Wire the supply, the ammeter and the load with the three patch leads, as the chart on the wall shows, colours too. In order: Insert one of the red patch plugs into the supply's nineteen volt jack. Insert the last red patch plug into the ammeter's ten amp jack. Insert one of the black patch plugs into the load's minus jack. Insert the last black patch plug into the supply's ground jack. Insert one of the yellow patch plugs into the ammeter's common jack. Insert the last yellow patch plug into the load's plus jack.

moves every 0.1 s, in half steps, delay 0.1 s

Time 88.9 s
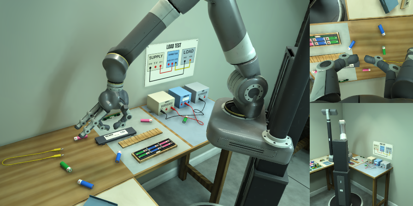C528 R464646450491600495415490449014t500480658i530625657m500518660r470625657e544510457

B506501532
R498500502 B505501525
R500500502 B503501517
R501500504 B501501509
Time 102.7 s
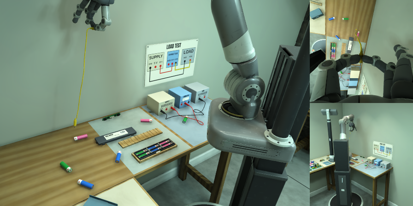C528 R442559500476597500431482570005t500485658i530599674m500512660r470599675e549506460

R612500565500494484500
R612498567502494484500
R610498567502494486500
R610500567500494488500
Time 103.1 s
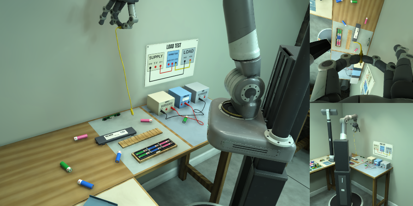C528 R470559516488599500425491566005t500485658i530599674m500512660r470599675e561501464

R613500569500494488500
R611498569500494488500
R609498570501494492500
R609500572501494494500
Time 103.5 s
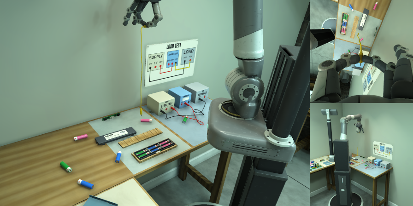C528 R495559531496600499422497562005t500485658i530599674m500512660r470599675e572499466

R611500573501494494500
R607498572501494494500
R607500572501494496500
R609500572502494498500
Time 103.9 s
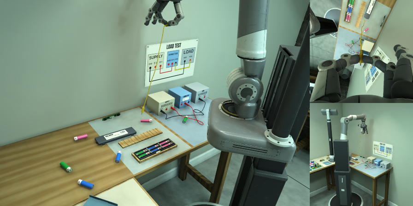C528 R520559547499600499419500558005t500485658i530599674m500512660r470599675e579498468

R611498571502494498500
R609498570502494498500
R608500568502494498500
R610500565502494498500
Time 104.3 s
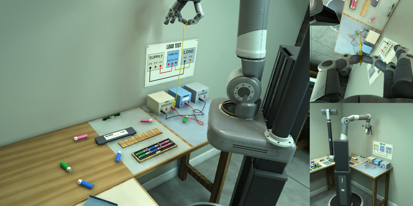C528 R545559562500600500416500554005t500485658i530599674m500512660r470599675e580498470

R612500565504494497500
R612500563504494497500e469512537
R613498559504494497500
R613500559504494497500
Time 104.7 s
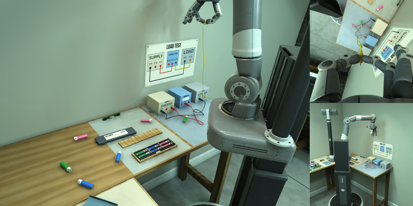C528 R570559576500600501413500550005t500485658i530599674m500512660r470599675e574500478

R615500559504496497500
R617502556506496497500
R612510549506492499500
R605520542506488501500
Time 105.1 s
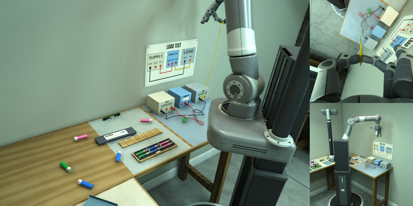C528 R596559589501600503411500547005t500485658i530599674m500512660r470599675e571505492

R587532532506486501500
R566542521506486503500
R542548510507484505500t500502499m500495496r500501499
R529552502507484507500
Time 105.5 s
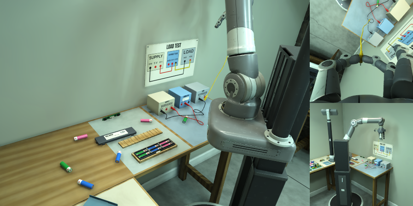C528 R614565596499600506408497539005t500485658i530599674m500512660r470599675e576509503

R518558496507482507500e508498497
R511566490505480509500e506498497
R491580481504478512500
R476590471502476514500
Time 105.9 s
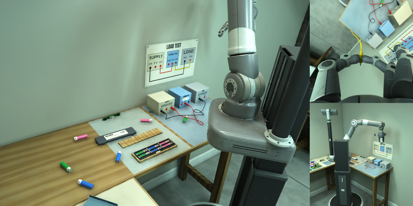C528 R621577596492599510404490526005t500484658i530599674m500512660r470600674e579509503

R456594460500474514500
R441596454500474514500
R433598453500474514500
R433598455498474514500
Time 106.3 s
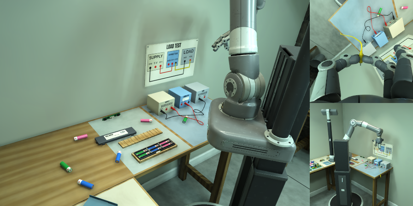C528 R613598589480598508402479507005t500484658i530599674m500512660r470600674e580507500

R435600457496474515500
R436602461494472515500e487518536
R441604466494470515500e493528551
R446606473494472515500e518530556
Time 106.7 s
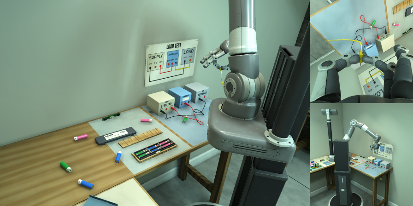C528 R596623578467594499407467485005t500484658i530599674m500512660r470600674e579509504

R460594485494474515500e531534560
R471582494494476513500e533540562
R472580502493476511500e549544562
R475584510493476511500e570554565
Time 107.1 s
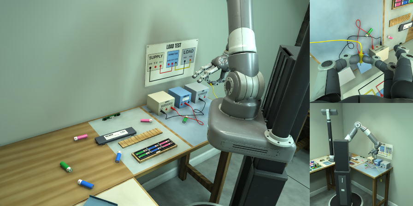C528 R586645574458590486416456468005t500484658i530599674m500512660r470600674e584517517

R482590519492476513500e577570572
R483596525492476513500e569588577
R482604533493478509500e555602577
R482598533495484507500e543600565
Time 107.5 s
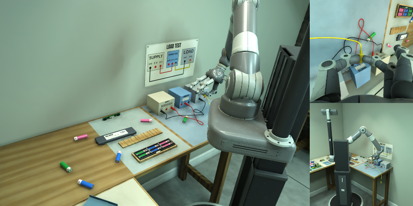C528 R581665577454584471429446456005t500484658i530599674m500512660r470600674e599533533

R484576529e538576541
R486550526502498500500e531552522
R486532526e518536514
R485520520502502500500
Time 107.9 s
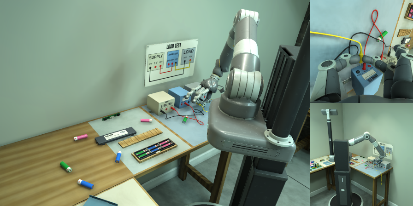C528 R578682584454581465434442452005t500484658i530599674m500512660r470600674e608551544

hold
R498500502t500503498m500495498
hold
hold
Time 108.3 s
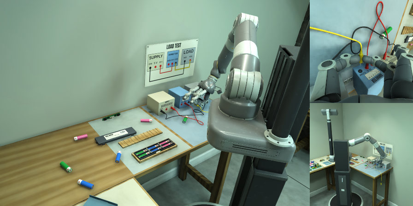C528 R576685587454582466434442452005t500484658i530599674m500512660r470600674e608554545

hold
Rt500502499i500502499m500496498r500501499
Ri500504498r500503499
Ri500505497r500504498
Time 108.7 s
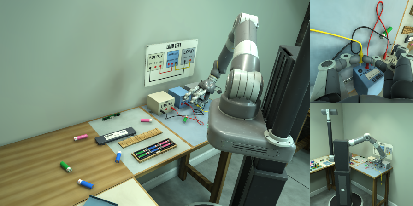C528 R576685587454582466434442452005t500485658i530599674m500512660r470600673e608554545

Ri500505497r500505498
Ri500505497r500504498
Ri500504498r500504498
Ri500503498r500503498
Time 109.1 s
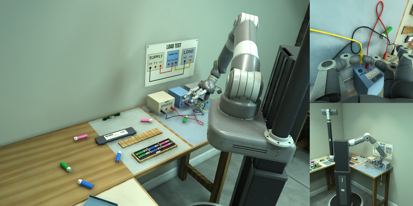C528 R576685587454582466434442452005t500484658i530605671m500512660r470606671e608554545

hold
Ri500502499m500497498
R498500500i500502499r500502499
R491504505500498500500
R484508512r500501499
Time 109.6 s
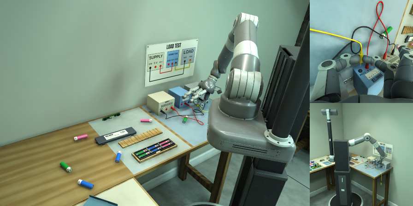C528 R575685587454582466434442452005t500485658i530609669m500512660r470610669e608554545

R480510515500498500500
R482510515
R486504512
R491502507
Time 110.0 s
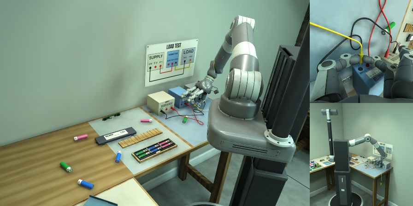C528 R572687590454582465435442451005t500485658i530609669m500512660r470610668e606558547

R495500507
R495500507e508506501
R495500507e514506500
R497500506e510506501
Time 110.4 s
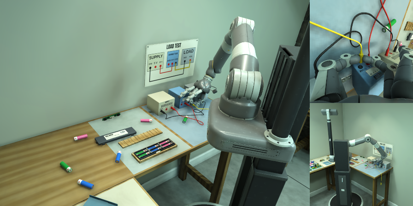C528 R570687592454582465435442451005t500485658i530609669m500512660r470610668e606559548

R497498506e504504501
R495498509
hold
hold
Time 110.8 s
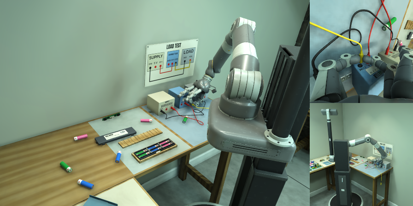C528 R569687593454582465435442451005t500485658i530609669m500513660r470611667e607560548

hold
hold
R510496488t500502499i500499500m500495498r500497502
R521490475i500496502r500494504
R522478471i500494503r500493504
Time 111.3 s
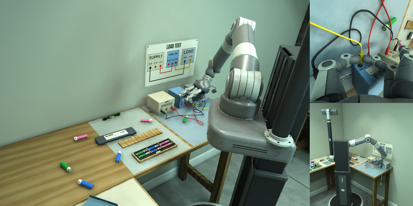C528 R570687592454582466435443451005t500485658i530609669m500512660r470611668e608559548

R518464473i500494504r500493504
R515444478t500503498i500495503r500495503
R513426480r500496502
R511416480500498498500
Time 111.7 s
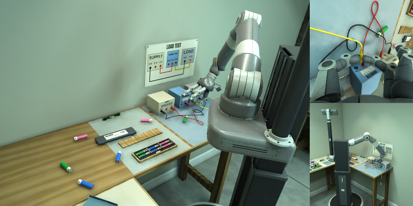C528 R574679586454582466434443451005t500485658i530603672m500512660r470603672e611550543

R507412481
R499412480501498496500
R495414477505496493500
R488414475507494491500i500499501
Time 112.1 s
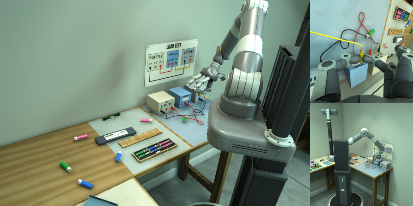C528 R576660582456583467434445449005t500485658i530601673m500512660r470600673e609534533

R486414476507492489500
R484416474507492489500
R484416474507492491500
R484414474507494491500
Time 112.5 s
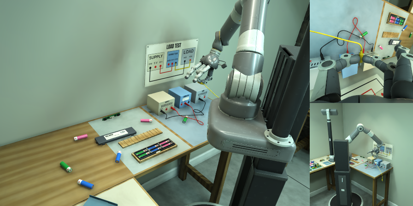C528 R574643577463588470432453444005t500485658i530601674m500512660r470600673e603519519

R486414474507494489500
R486416474507492489500
R485418476509492491500
R487430480507494493500
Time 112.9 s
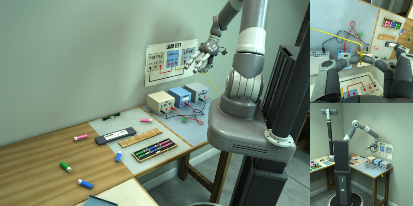C528 R570624572472593474432462437005t500485658i530600674m500512660r470600673e596508503

R492448483503496494500
R495474493501498496500
R498492498
hold
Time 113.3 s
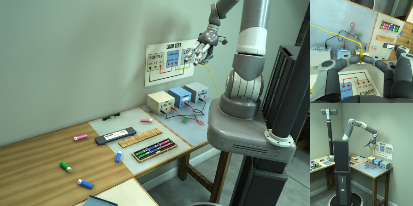C528 R568610567478595479433470433005t500485658i530600674m500512660r470600673e593503493

hold
hold
hold
R504492485498496498500
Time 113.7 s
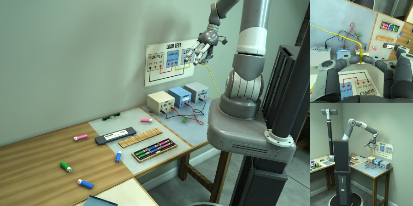C528 R568610567478595478433469433005t500485658i530600674m500512660r470600673e593503493

R506484471494490497500
R509478460493486495500
R510476454491486495500
R509476452491486493500
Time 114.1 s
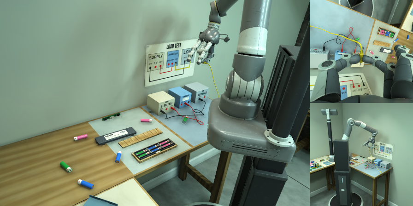C528 R570606560483595473437468429005t500485658i530600674m500512660r470600673e592502489

R512474454491484493500
R509474452491484493500
R510476454491484493500
R507482467493488495500
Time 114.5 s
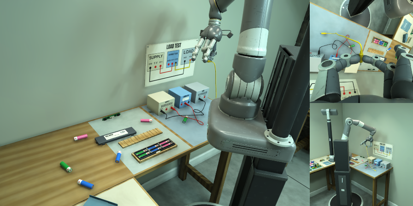C528 R572600550491594466444467424005t500485658i530600674m500512660r470600673e590500482

R505490479495494497500e505498489
R504492483495494497500e513500492
R504490485497494496500e513500494
R501494490e509500495
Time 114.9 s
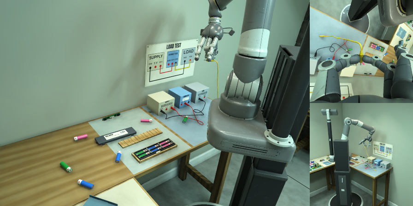C528 R573598544496593463448466421005t500485658i530600674m500512660r470600673e591499479

hold
R500500500498500500500
hold
hold
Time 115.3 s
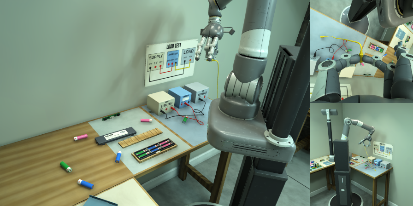C528 R574597544496593462449466421005t500485658i530600674m500512660r470600673e592499478

hold
hold
hold
R497520508500504502500
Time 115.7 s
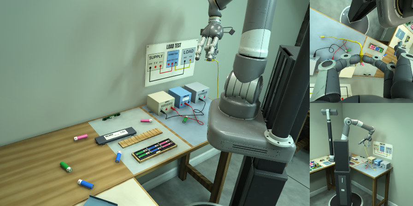C528 R574597544496592462449466421005t500485658i530600674m500512660r470600673e592499478

R494542517499508506500e508506531
R493562525497512508500t500502499i500502499m500496498r500502499e506510546
R490572528497514510500i500503498r500503498
R488578528500514512500i500505497r500505498
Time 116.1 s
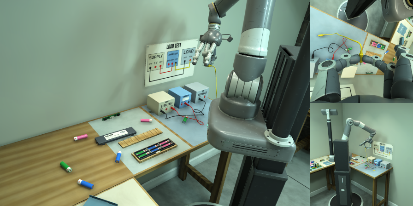C528 R572608548489591461445462426005t500485658i530601674m500512660r470601673e593501485

R490578530500516512500i500505497r500505498
R490578530499516510500i500504497r500504498
R488578532501516510500i500504498m500497499r500503498
R488578530502516512500i500503498
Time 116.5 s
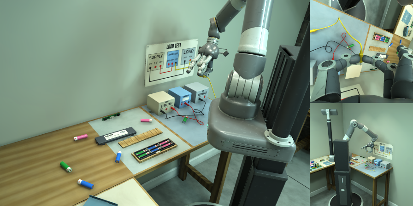C528 R570623553479590461441456432005t500485658i530606671m500512660r470606671e598507499

R490578530502516512500r500502498
R493578533502516512500i500501499r500502499
R495578535500514512500
R501576538497512510500i500501499
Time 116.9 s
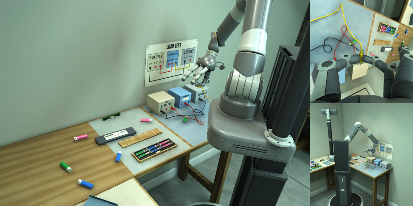C528 R567643561465587464437450441005t500485658i530609669m500512660r470609669e604515513

R510572543495510511500
R515570546497508508500
R517570546499506504500
R515568546500504502500
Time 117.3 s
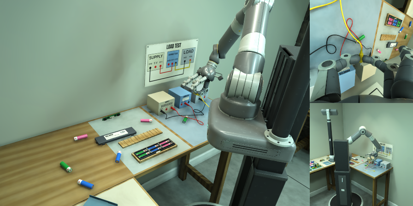C528 R569659571457582463437443447005t500485658i530609668m500512660r470610669e611529528

R515568546502504502500
R517570546502506502500e524568539
R514568544500506500500e523570535
R510558541502504500500
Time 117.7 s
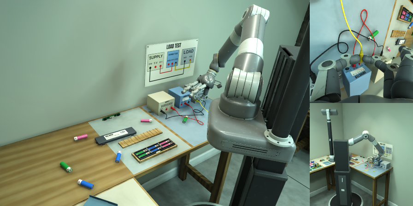C528 R572675581455582464436442450005t500485658i530609668m500512660r470610669e615545538

R503548536502504500500
R494536531
R487524526
R490512514
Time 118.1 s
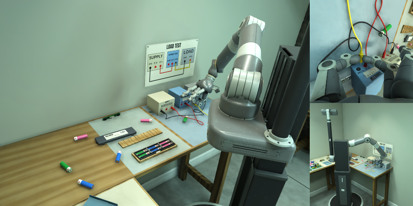C528 R572685589454581465435442451005t500485658i530609668m500512660r470610669e616558545

hold
hold
hold
hold
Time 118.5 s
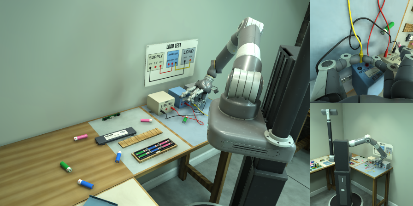C528 R571686590454582465435442451005t500485658i530609668m500512660r470610669e615559546

hold
hold
R497502505
R493506511
R494506513
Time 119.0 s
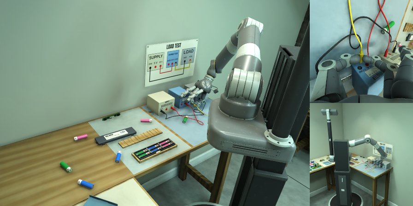C528 R571686591454582465435442451005t500485658i530609668m500512660r470610669e615560546

R495502511
R495500509
R495500509
R495500511
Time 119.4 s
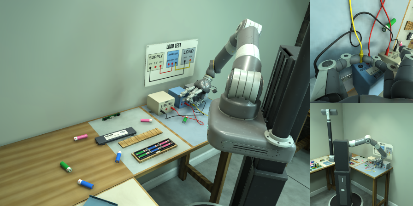C528 R570687593454582465435442451004t500485658i530609668m500512661r470611668e614562547

R495500511
hold
hold
hold
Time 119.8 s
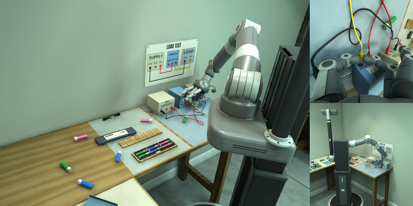C528 R569687594454582465434442451004t500485658i530609668m500512661r470612667e613562547

hold
hold
R511500492505500495500
R516500484509500491500
R510500488505498491500
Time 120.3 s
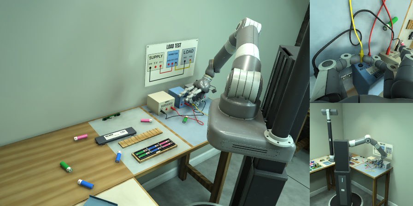C528 R569687593455583467434444450004t500485658i530609668m500512661r470612667e613560547

R498500502
R493502509
R493500507
R491498507
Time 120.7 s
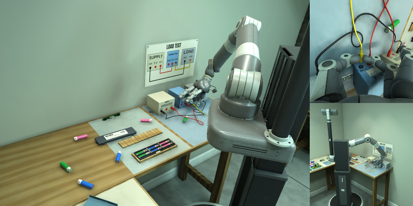C528 R570687592458585468433448448004t500485658i530609668m500512661r470611668e612558546

R491500509
R495502509
R499502506
hold
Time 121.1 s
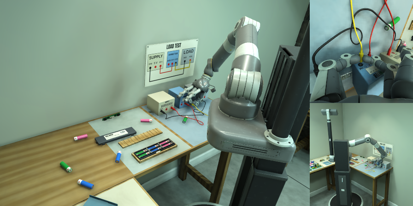C528 R569687594458585468433447448004t500485658i530609668m500512661r470614666e611559547

R498500502i500501500m500496498r500497502
hold
hold
hold
Rt500507496i500501499m500489493
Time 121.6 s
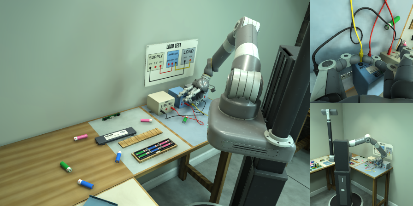C528 R569687594458585468432447448004t500485658i530611668m500512661r470614666e611559547

Rt500514491i500499500m500478485r500496503
R500500502t500521485i500495503m500468474r500493504
R499500504t500522484i500492505m500467473r500492505
R497500506t500523483i500492505m500466473r500492505
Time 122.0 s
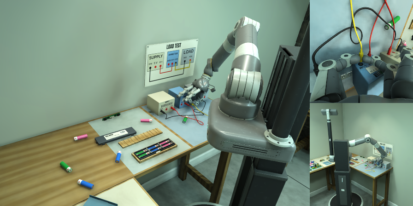C528 R569687594458585468432447448004t500485659i530609668m500512660r470613666e611559547

Ri500492505r500492505
R497500506i500492504
R497500508r500492505
R497500508
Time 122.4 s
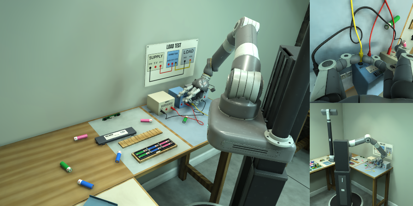C528 R568687595458585468433447448004t500485659i530600674m500512660r470612667e611559547

R495500509i500497501r500492505
R493500511
R493500511
R492500513
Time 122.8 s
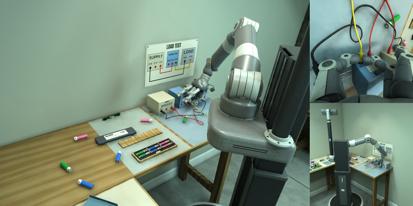C528 R568687595458585468433447448004t500485659i530595676m500512660r470612667e610560547

R490500516
R490498516
R490500514
R491500511
